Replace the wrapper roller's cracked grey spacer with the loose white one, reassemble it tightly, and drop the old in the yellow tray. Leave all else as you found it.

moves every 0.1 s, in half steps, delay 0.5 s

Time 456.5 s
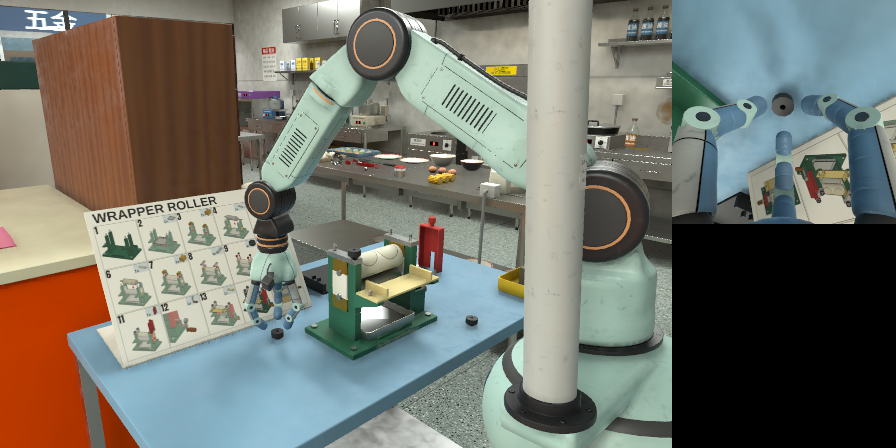C516 R472613481500600500413500549038t500473647i524513647m477513647e522485454

hold
Rt500505500i495498500m504498500
hold
Rt500505500m504498500
Rt500505500i495497500m504497500
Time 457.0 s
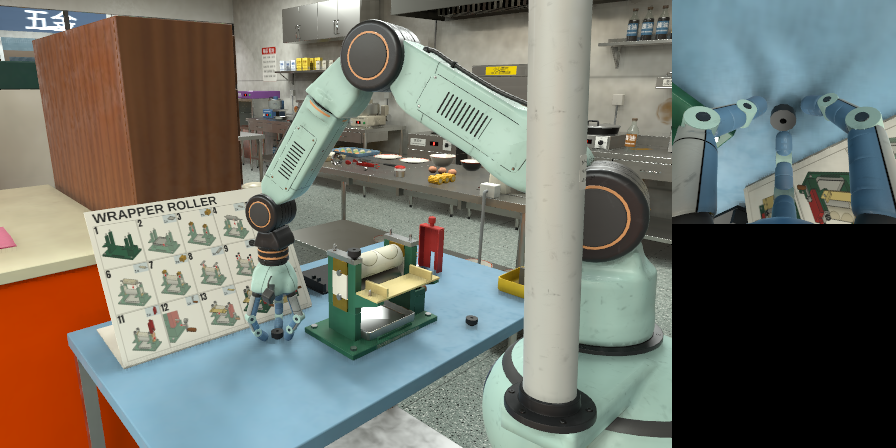C516 R472618481500600500413500549038t500473647i524513647m477513647e521488455

Rt500505500i496497500m504497500
Rt500505500i496497500m504497500
Ri495497500m505497500
Rt500503498i496498498m504498498
Rt500506497i492496496m508496496
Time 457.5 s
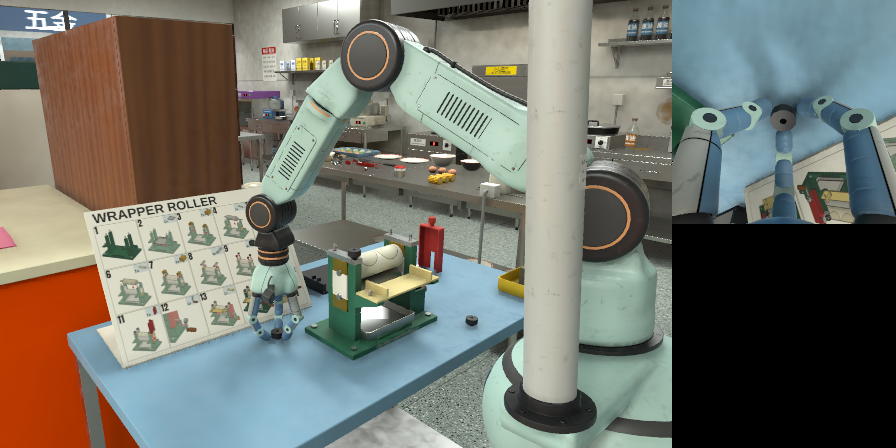C516 R472618481500600500413500549027t500479647i519511647m481511647e521488455

Rt500509495i489493493m511494493
hold
hold
Ri490494495m510494495
hold
hold
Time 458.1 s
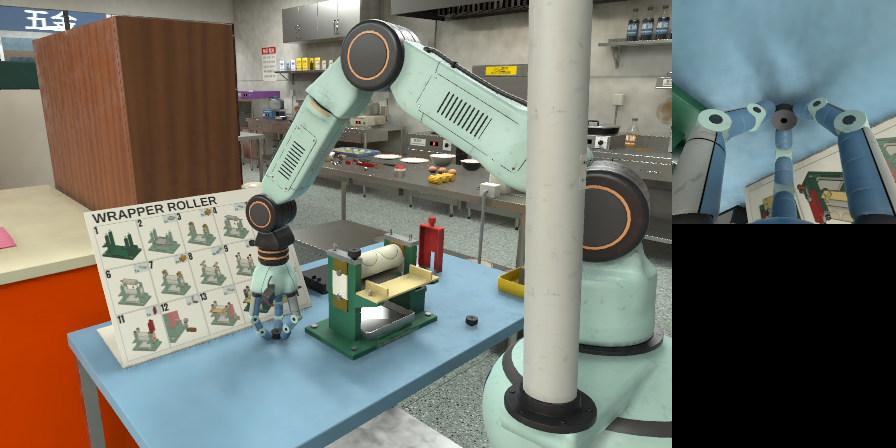C516 R472618481500600500413500549020t500482647i515509647m484509646e521488455

R500476500500492500500
R500450500500482500500
R500424500500458500500
R500408500500434500500
R502400500500418500500
R504400501500408498500
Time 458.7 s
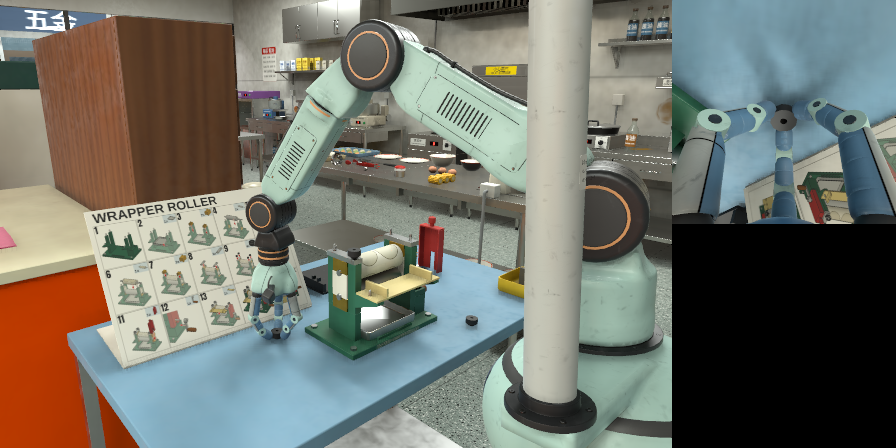C516 R472616481500600500412500547019t500482646i515509646m484509646e521487455

R510406502500406498500
R516412502499406498500m509493495
R526414504499404498500
R535422506500406500500
R551430510500404500500
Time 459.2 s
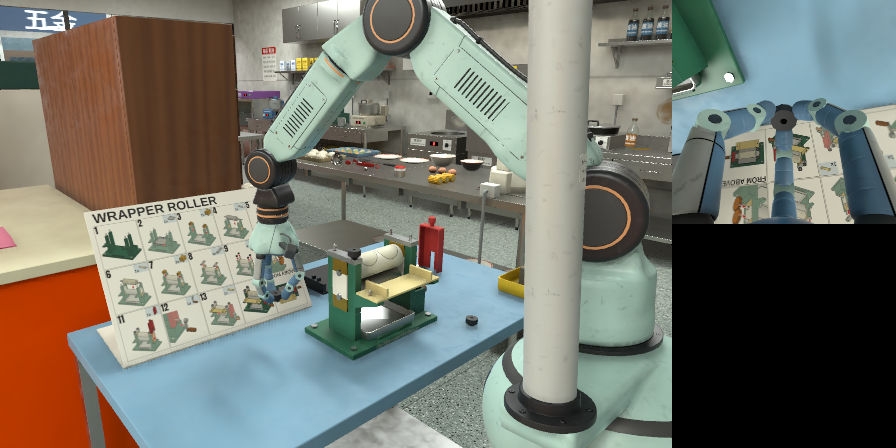C516 R472589481499600501403500478019t500482646i515509646m484509646e531473449

R565438512500404498500
R577448514500408498500
R581462513499418498500i491493495
R569484513499434498500
R551506510500454498500
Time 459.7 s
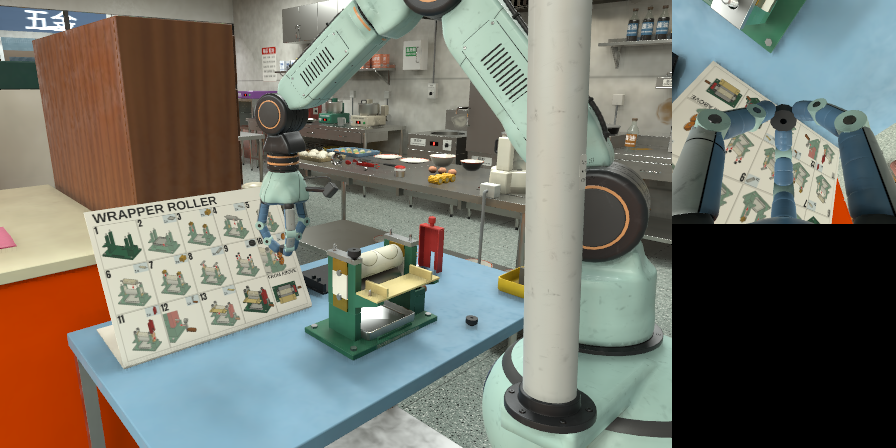C516 R483568483499600500457500410020t500482646i515509646m484509646e544461444

R530526505500470498500
R510534502500484500500
R502524500
R500506500500498498500
hold
